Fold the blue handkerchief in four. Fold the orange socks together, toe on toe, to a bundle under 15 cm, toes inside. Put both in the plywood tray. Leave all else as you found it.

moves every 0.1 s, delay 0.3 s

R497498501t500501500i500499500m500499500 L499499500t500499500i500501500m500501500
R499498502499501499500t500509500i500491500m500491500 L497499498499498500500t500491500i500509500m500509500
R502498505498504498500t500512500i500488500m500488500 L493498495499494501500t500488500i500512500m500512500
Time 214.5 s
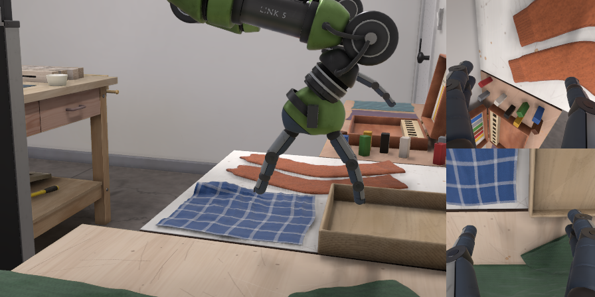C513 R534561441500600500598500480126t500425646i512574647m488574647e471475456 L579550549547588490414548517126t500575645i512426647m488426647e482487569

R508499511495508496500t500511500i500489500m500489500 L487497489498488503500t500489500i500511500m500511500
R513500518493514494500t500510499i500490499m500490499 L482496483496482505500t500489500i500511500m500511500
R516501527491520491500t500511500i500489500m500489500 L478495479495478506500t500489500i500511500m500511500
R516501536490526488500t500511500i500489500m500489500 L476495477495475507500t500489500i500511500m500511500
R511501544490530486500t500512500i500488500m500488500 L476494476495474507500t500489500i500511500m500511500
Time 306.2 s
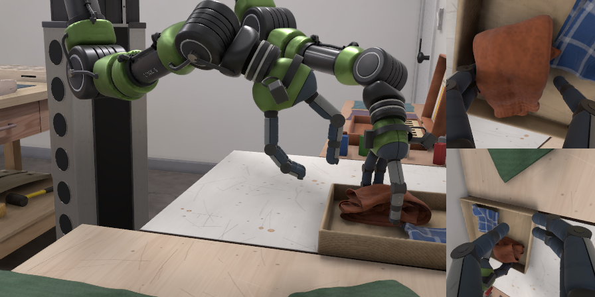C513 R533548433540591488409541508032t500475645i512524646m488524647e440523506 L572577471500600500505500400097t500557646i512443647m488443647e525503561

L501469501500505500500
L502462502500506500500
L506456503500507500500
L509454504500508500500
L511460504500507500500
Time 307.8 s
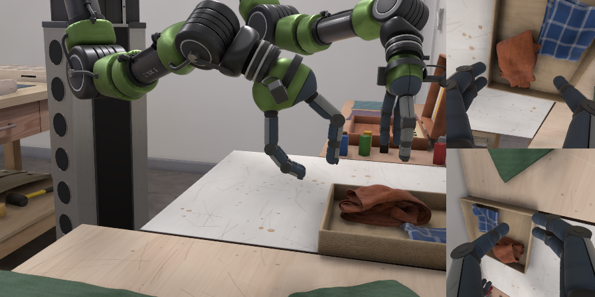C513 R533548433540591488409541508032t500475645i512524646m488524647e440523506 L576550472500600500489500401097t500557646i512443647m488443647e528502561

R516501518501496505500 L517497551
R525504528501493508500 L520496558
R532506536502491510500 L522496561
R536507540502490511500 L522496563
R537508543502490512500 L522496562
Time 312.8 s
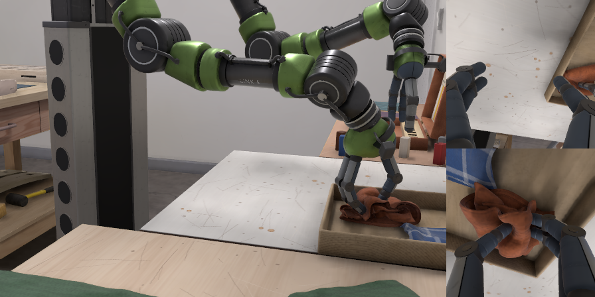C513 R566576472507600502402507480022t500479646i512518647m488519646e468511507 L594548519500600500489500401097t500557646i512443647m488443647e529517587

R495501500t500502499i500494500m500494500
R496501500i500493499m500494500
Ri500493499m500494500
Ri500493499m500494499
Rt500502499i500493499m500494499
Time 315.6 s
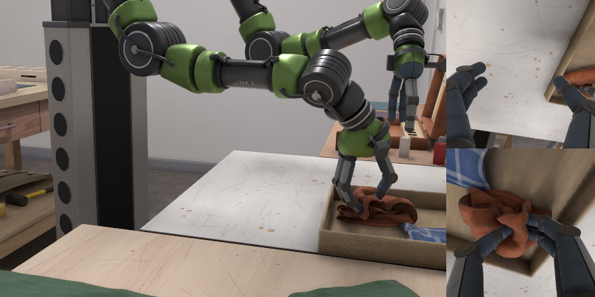C513 R563576471507600502402507480015t500480644i512513646m488512646e466512507 L594548519500600500489500401097t500557646i512443647m488443647e529517587

R496491500t500504499i500496500m500497500
R497488500t500512497i500490499m500488499
R498485500t500517495i500487497m500483497
R498482500500501499500t500515495i500488497m500486497
R498478500500502499500t500507498
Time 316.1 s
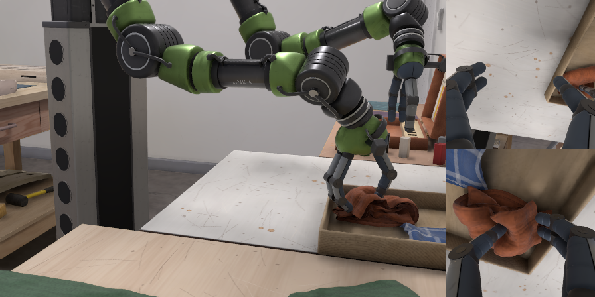C513 R562575471507600502402507480041t500472646i512528646m488531646e465513508 L594548519500600500489500401097t500557646i512443647m488443647e529517587

R498472498500503498500t500500501i500498500m500498500
R498466495501504497500t500486505i500509503m500509503
R496463485501505496500t500486504i500511503m500511503
R494463476501506495500
R492465467501507495500
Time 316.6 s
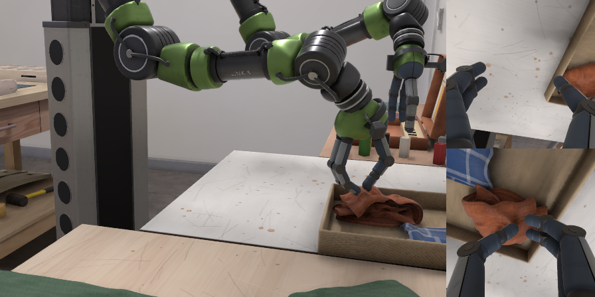C513 R561567471508600501402508481009t500488641i512514643m488514644e463514508 L594548519500600500489500401097t500557646i512443647m488443647e529517587

R491468464501507495500
R492474469500505496500
R494481477500504497500
R496489487
hold
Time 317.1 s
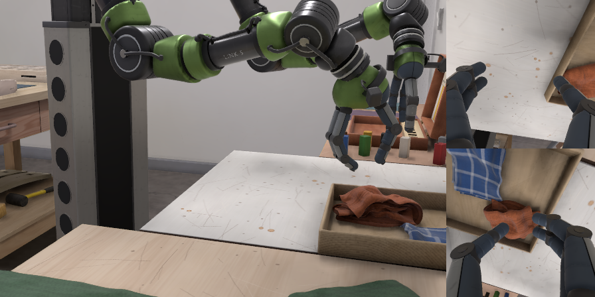C513 R559553461515599502402515490033t500474645i512525646m488525646e462514505 L594548519500600500489500401097t500557646i512443647m488443647e529517587

hold
hold
R499499500
hold
hold
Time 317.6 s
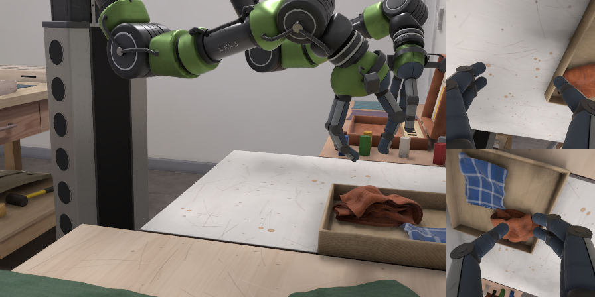C513 R558548454517598501402517494033t500474645i512525646m488525646e462513502 L594548519500600500489500401097t500557646i512443647m488443647e529517587

R495499497500501499500t500495500i500505500m500505500 Lt500496500i500504500m500504500
R491499492499502498500t500487500i500513500m500513500 L499498500t500488500i500512500m500512500
R483499483498504495500t500479500i500521500m500521500 Lt500488500i500512500m500512500
R476500475498506493500t500482500i500518500m500518500 Lt500488500i500512500m500512500
R469500468497508491500i500512500m500512500 Lt500488500i500512500m500512500
R465500465497509490500t500495500 Lt500488500i500512500m500512500
R465500464496509490500 Lt500488500i500512500m500512500
R468499467497508491500 L499499500t500488500i500512500m500512500
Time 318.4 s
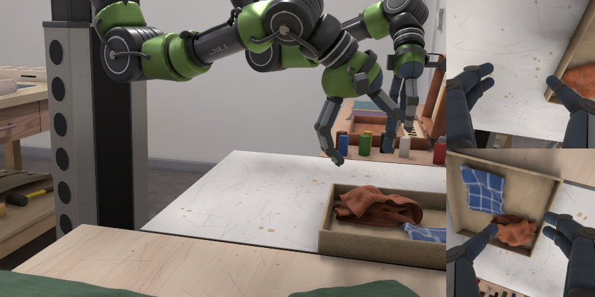C513 R554548450522598499402522497070t500456645i512543647m488543647e458515502 L594547519500600500489500401073t500545646i512455647m488455647e529517587

R475499474497506493500 L499501494500499499500t500488500i500512500m500512500
R482500482498504495500 L499503485499498498500t500497500i500502500m500502500
R490499490 L500506470499497496500t500492498i500506499m500506499
R495500496 L500509458498496494500t500498500i500501500m500501500
L500511448497495492500t500493498i500506499m500506499
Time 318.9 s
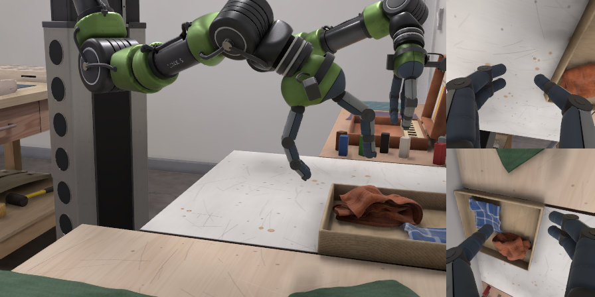C513 R542548436533594492406534507079t500451645i512548647m488548647e447520502 L594547519500600500489500401040t500529646i512471647m488471647e529516587

L500511442497495492500t500500501i500502500m500502500
L499512440497494491500t500497499i500503499m500503499
L499512440496494491500t500491497i500507498m500507498
L499516445496495491500t500502501i500500501m500500501
L499519452496496492500m500499501
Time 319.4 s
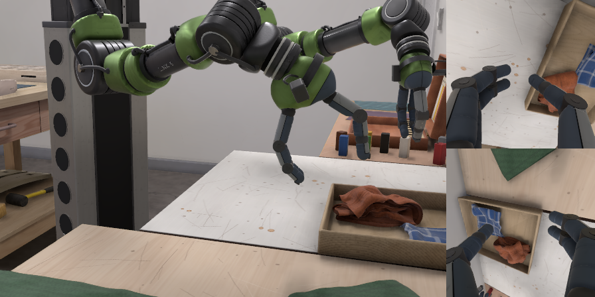C513 R539548433536593490407537509079t500451645i512548647m488548647e445521503 L594551504507600498494498400025t500520644i512478646m488478646e529513579

L498523463497497493500
L498527473498498494500
L498531481498499495500
L498532486
L498531491499500497500
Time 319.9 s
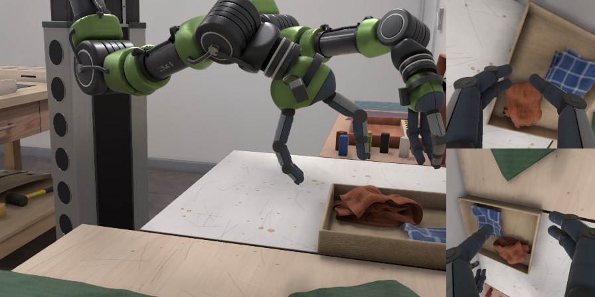C513 R539548433536593490407537509079t500451645i512548647m488548647e445521503 L594559479520598495502494400025t500521646i512479647m488480646e529506567

L499527494499500498500
L499525498
L498521500
L494516502500500501500
L490511504500500503500
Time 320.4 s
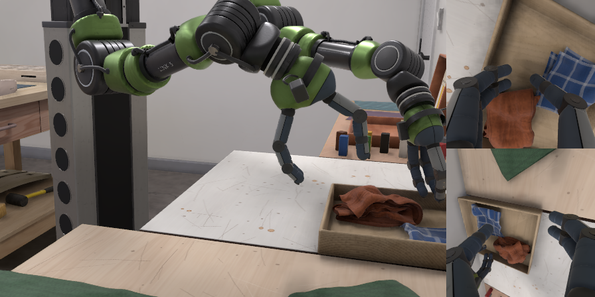C513 R539548433536593490407537509079t500451645i512548647m488548647e445521503 L594572472524597494502493400026t500522646i512479647m488480646e529502562

L486505504501500505500
L484502505501500505500
L484500505502500505500
L484499505501500505500
L485499504501500505500
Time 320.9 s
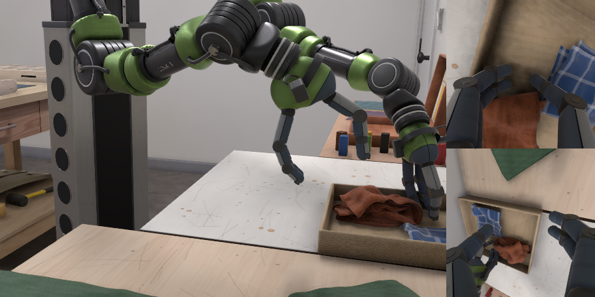C513 R539548433536593490407537509079t500451645i512548647m488548647e445521503 L592579472522597494502493400026t500522646i512479647m488480646e530501561

L486499504501500505500
L486499504501500505500
L487499504501500504500
L487499503501500504500
L487499503501500504500
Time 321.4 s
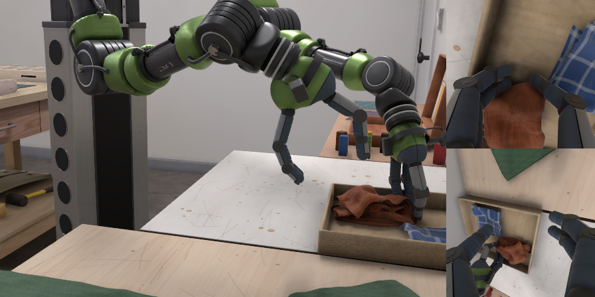C513 R539548433536593490407537509079t500451645i512548647m488548647e445521503 L585579474515599496503495400026t500522646i512479647m488480646e528503563

L487499504501500504500
L488499504501500504500
hold
hold
hold
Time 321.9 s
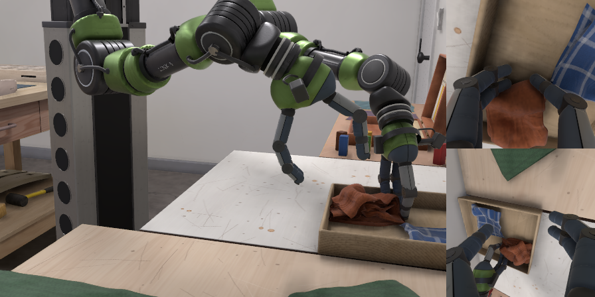C513 R539548433536593490407537509079t500451645i512548647m488548647e445521503 L580579475509600497503497400026t500522646i512479647m488480646e526505564

hold
L499499501
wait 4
L497499502
L494499502
L491499502
L490499502
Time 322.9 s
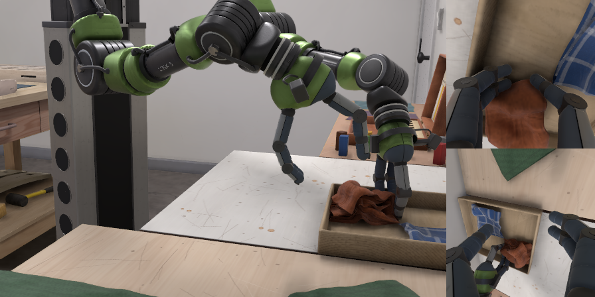C513 R539548433536593490407537509079t500451645i512548647m488548647e445521503 L578579475507600498503498400026t500522646i512479647m488480646e525506564

L490499503
L492499503
L494499502
L497498501
L500496501
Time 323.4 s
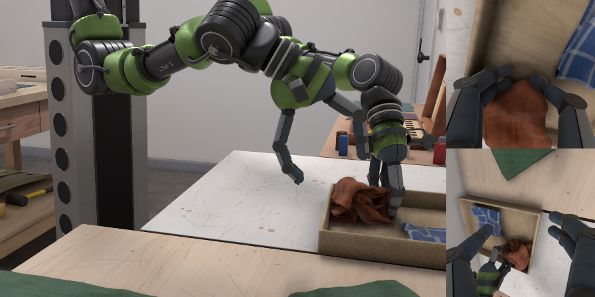C513 R539548433536593490407537509079t500451645i512548647m488548647e445521503 L575579476507600498503498400026t500522646i512479647m488480646e523508566

L503493501500501500500
L506490500
L506488500500502501500
L506485500501502501500
L506481500501503501500
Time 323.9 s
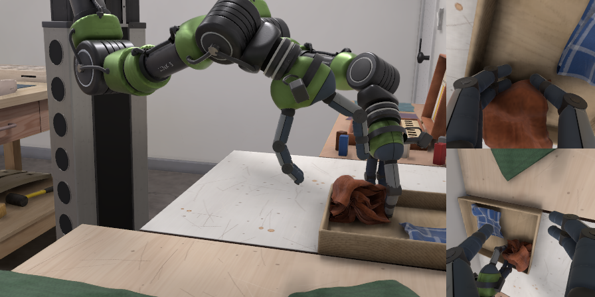C513 R539548433536593490407537509079t500451645i512548647m488548647e445521503 L574578476507600498503498400026t500522646i512479647m488480646e523509566

L506474500501503502500
L506468500500504502500
L505463500500505502500
L503460499501505502500
L499458498501505503500
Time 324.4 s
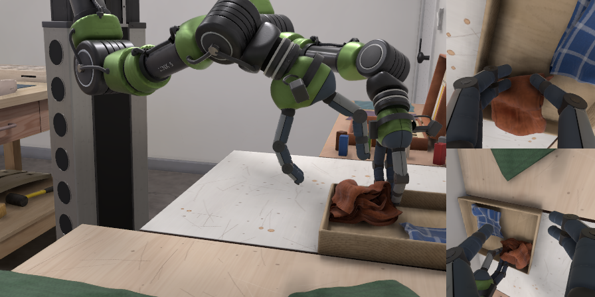C513 R539548433536593490407537509079t500451645i512548647m488548647e445521503 L577572475505600499499499400026t500522646i512479647m488480646e525507565

L496458497501505503500
L495464497501505502500
L496472498501504502500
L497484500
hold
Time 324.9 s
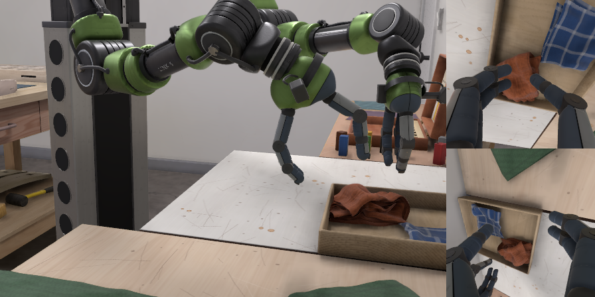C513 R539548433536593490407537509079t500451645i512548647m488548647e445521503 L578556474502600499492499400026t500522646i512479647m488480646e527504563

L499497501
hold
hold
Lt500499500
Lt500495502i500502502m500502502
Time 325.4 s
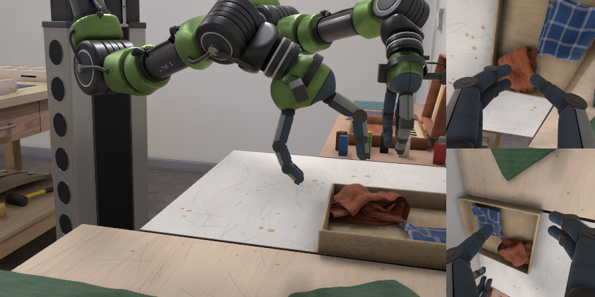C513 R539548433536593490407537509079t500451645i512548647m488548647e445521503 L577549473500600500489500401026t500522646i512479647m488480646e528502561

Lt500473500i500503506m500505506
Lt500453493i500509507m500509508
Lt500448484i500512506m500511506
Li500510503m500509503
Li500509500m500508500
Lt500480487i500506499m500505499
Lt500484488i500511496m500513495
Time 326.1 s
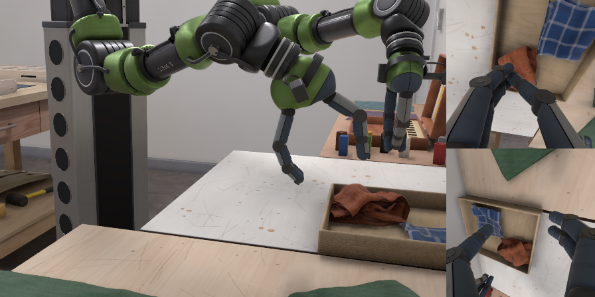C513 R539548433536593490407537509079t500451645i512548647m488548647e445521503 L577549473500600500489500401000t500485645i512481656m488482655e528502561

Lt500497495i500515485m500515485
Lt500513500i500515466m500515466
Lt500519501i500511457m500508456
Li500504464m500506463
Lt500517506i500499478m500499482
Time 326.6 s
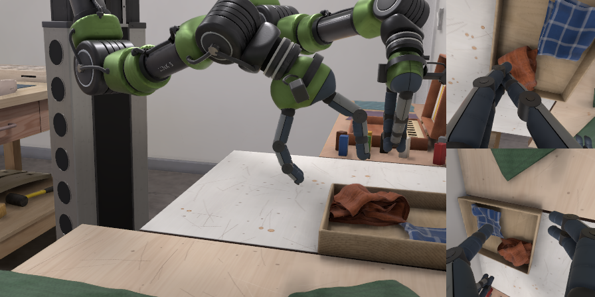C513 R539548433536593490407537509079t500451645i512548647m488548647e445521503 L577549473500600500489500401000t500480643i512480655m488480654e528502561

Lt500518510m500501486
Li500500489m500501488
Lt500514509i500502503m500502503
Li500503502m500503502
Li500495504m500495504
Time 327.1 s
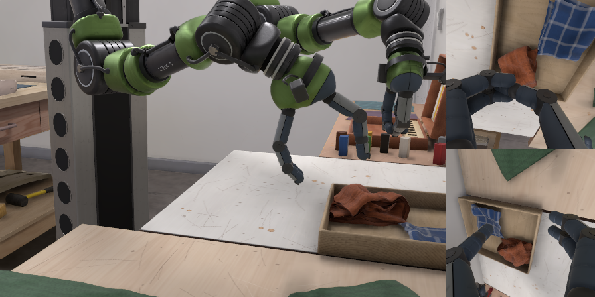C513 R539548433536593490407537509079t500451645i512548647m488548647e445521503 L577549473500600500489500401000t500475627i512486620m488485620e528502561

Lt500514510i500491505m500491505
Lt500514510
Li500491504m500491504
Li500491504m500491504
Lt500513511
Li500491504
Li500491504m500491504
Lt500513510i500491504m500491504
Lt500512509
Li500491504m500491504
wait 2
Li500491504m500491504
hold
L500499502
hold
Li500491504
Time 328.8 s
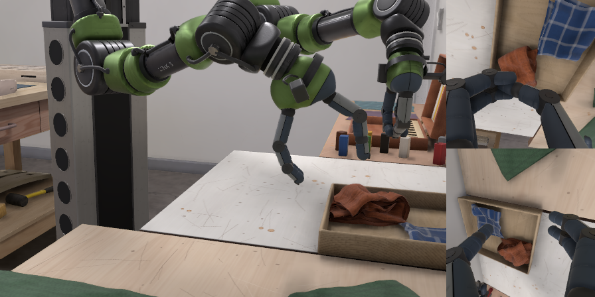C513 R539548433536593490407537509079t500451645i512548647m488548647e445521503 L577549474500600500489500401000t500479630i512487626m488486626e528502561

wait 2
Lm500491504
R500498501 L499498501
Re502504498 Le502503498
Re503508497 Le502507498
Re503512497 Le502511497
Re504514496 L500498501e503512497
Re504516496 Le503514497
Re505518495 Le503516496
Re506519494 Le503518496
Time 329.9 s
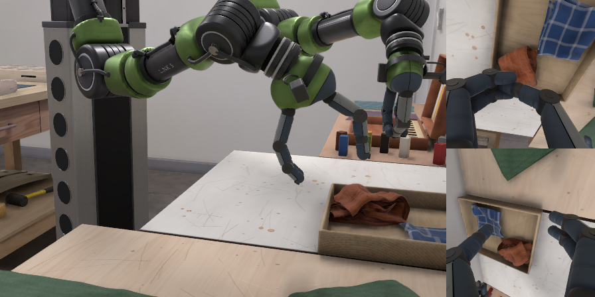C513 R539548433536593490407537509079t500451645i512548647m488548647e445523502 L577549474500600500489500401000t500479630i512487626m488486627e529504561

Re507520493 Le504519495
Re507521493 Le504519495
Re507521493 Le504519494
Re507521492 Le505518494
Re508520492 Le505518494
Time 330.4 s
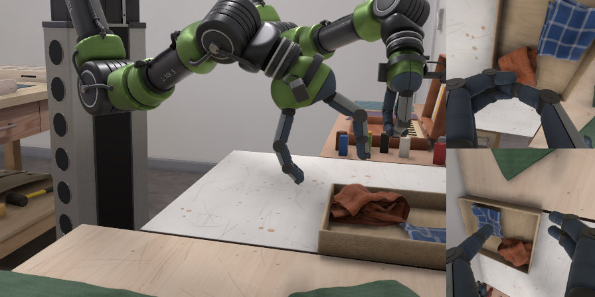C513 R539548433536593490407537509079t500451645i512548647m488548647e447531500 L577549474500600500489500401000t500479630i512487626m488486627e529512560

Re508520492 Le505518494
Re508519492 Le505517494
Re508518492 Le505516494
Re507516493 Le504514494
Re506513494 L499500502e504512495
